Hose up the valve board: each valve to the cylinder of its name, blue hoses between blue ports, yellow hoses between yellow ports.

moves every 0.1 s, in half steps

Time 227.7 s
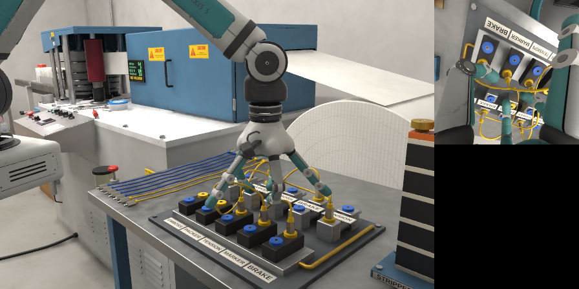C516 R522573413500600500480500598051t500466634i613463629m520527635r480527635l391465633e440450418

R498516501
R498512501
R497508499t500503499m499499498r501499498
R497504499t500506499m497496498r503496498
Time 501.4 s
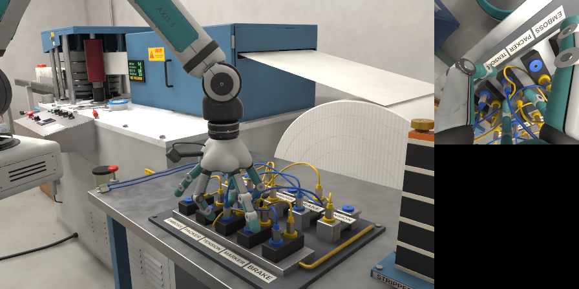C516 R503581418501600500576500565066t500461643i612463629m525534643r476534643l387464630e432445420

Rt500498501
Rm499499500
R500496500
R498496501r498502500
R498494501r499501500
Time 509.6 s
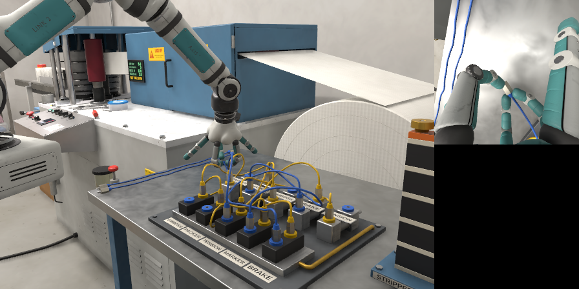C516 R504588520495597525517526405021t500481632i609465633m511514632r489514632l392465634e441463460

R497486499i494502505l507502505
Ri494502505r504497497l506502505
Ri494502505l506502504
Ri494502504l507502504
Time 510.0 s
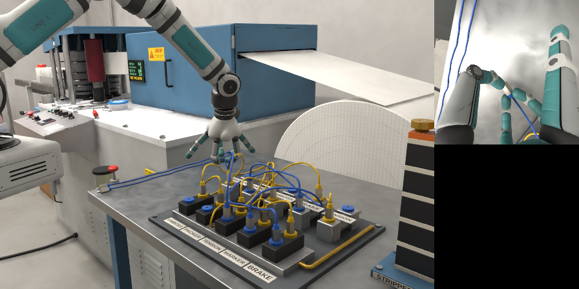C516 R504587520495597525517526405020t500482632i603467638m511514632r489514632l400468639e441462460

R504486494497500499500i497501502m495497497l504501502
R509464485495498498500r505496497l504501502
R515436474488498496500i498501501l505501502
R522412465481496495500
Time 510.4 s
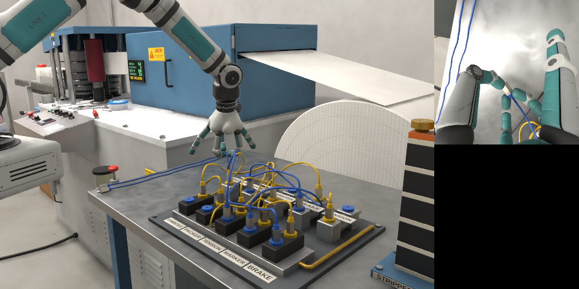C516 R506579517496598521518521404020t500482632i599468641m511514632r489514633l406469643e439459458

R528400458476496495500i497501502l505502502
R531398450474496496500i497501502
R538402441477494497500
R544408430486492497500
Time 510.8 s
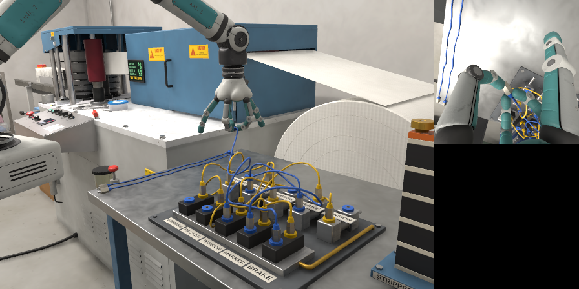C516 R513558506499600503522503403020t500482632i595469643m511514632r489514633l410471644e435454454

R549420421493492499500
R555432414497492499500
R559448408497492499500
R561462403500492500500
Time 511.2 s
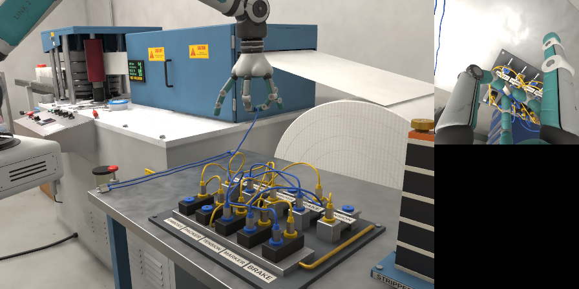C516 R526543487500600500528500404020t500482632i595469643m511514632r489514633l410471644e436452446

R562476400496492500500
R564486400486492497500
R565494401479492496500
R565498401472492494500m494498497r506497496
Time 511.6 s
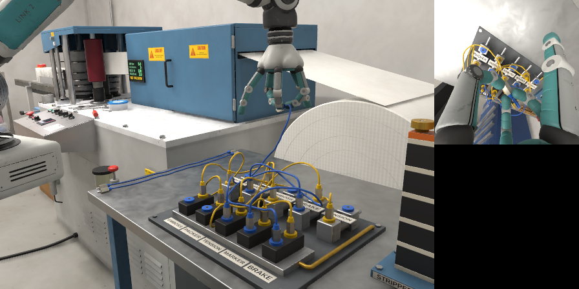C516 R541539465502600492534492406020t500482632i595469643m511514632r489514633l410471644e444457440

R562500400466494492500
R563502402463494489500
R563510402460494488500
R562522405460496488500
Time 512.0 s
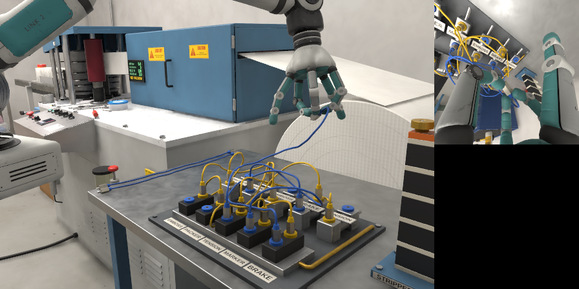C516 R555541442508594466537465414020t500482632i595469643m511514632r489514633l410471644e452465439

R557540413465496489500
R549558425468496490500
R535570444472498490500
R520574470481498491500
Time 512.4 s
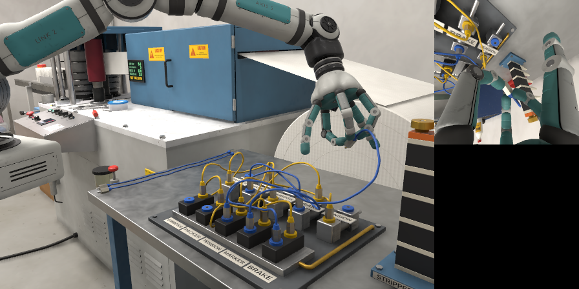C516 R567552424515582445536444425020t500482632i595469643m511514632r489514633l410471644e460477438

R508564488489498494500
R499548498492498497500
R498530501
R496512502
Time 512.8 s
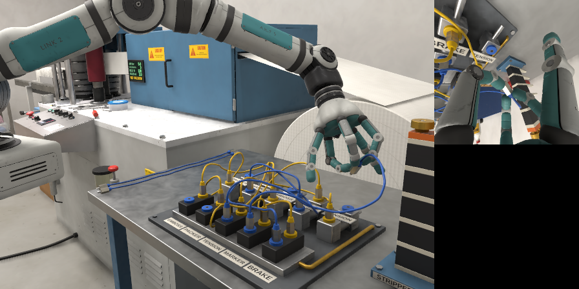C516 R568564423518578440535438430020t500482632i595469643m511514632r489514633l410471644e463482439

Rt500504498m493498496r507497495
hold
hold
hold
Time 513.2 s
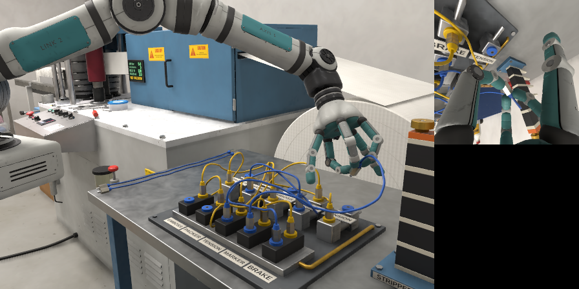C516 R568564423518578440535438430020t500482632i595469643m511514632r489515632l410471644e463482439

hold
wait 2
R496516500
R496536500501500497500
R496552500
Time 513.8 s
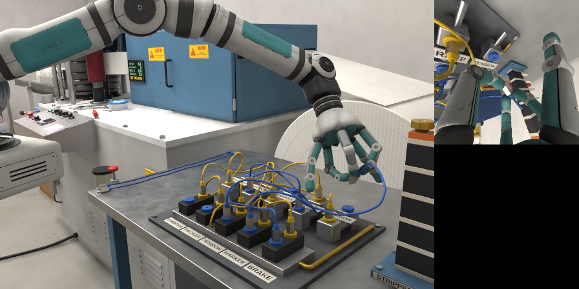C516 R568570423518578441534438429020t500482632i595469643m511515632r489515632l410471644e463484439

R497556499
R497548499
R498534501
R496520502t500505497m496495497r504495497
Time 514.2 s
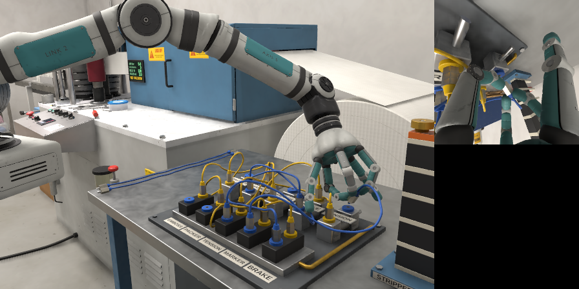C516 R568580423518578440534438429020t500482632i595469643m511514632r489515632l410471644e465489440

R496512500
R496506502
R496504502
R496504502
